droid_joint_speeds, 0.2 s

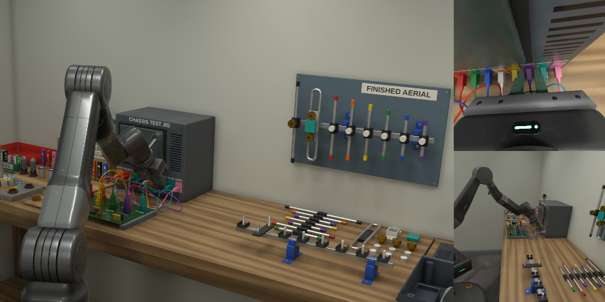R joints -72 46 78 -44 25 -117, 384 631 63, 46 47 -76, 71 -71 -1, 21. Torso joints 320. Base. Camera 99 -1245 644, 25 94 -24, 97 -25 4

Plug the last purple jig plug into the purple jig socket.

[-0.04, -0.16, 0.10, 0.06, 0.07, -0.05, 0.81, 0.001, 0.000, 0.000, 0.00]
